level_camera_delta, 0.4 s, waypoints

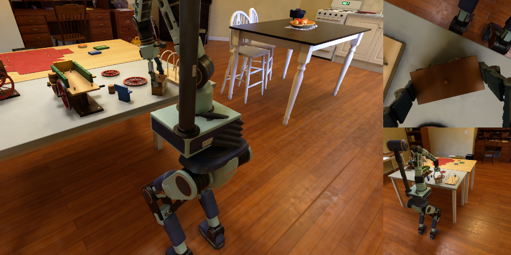R -151 437 1125, 25 97 -5, -17 0 -99, 107. Base. Camera 1320, 2 54 84, 100 -3 0

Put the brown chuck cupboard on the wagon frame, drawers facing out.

R457352491501516501488
